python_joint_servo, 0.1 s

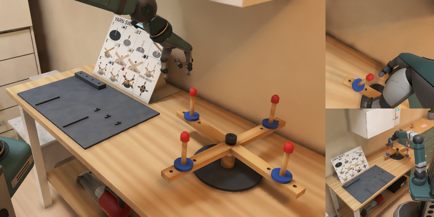R joints 60 12 99 31 0, 354 -483 260, 0 0 -100, 50 -87 0, 39, tips 15 10 124, 15 84 126, 6 43 74. Torso joints 474. Base. Camera -559 -531 655, 87 9 -49, 11 -99 1
arm.servo_j([1.051, 0.208, 1.734, 0.550, -0.001])
arm.gripper.move(0.039)
arm.move_thumb(0.015, 0.010, 0.124)
arm.move_index(0.015, 0.084, 0.126)
arm.move_middle(0.006, 0.043, 0.074)
torso.move(0.474)
base.move(0.000, 0.000, 0.000)

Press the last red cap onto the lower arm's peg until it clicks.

arm.servo_j([1.053, 0.130, 1.814, 0.552, -0.003])
arm.move_thumb(0.015, 0.009, 0.124)
arm.move_index(0.015, 0.084, 0.125)
arm.move_middle(0.006, 0.043, 0.075)
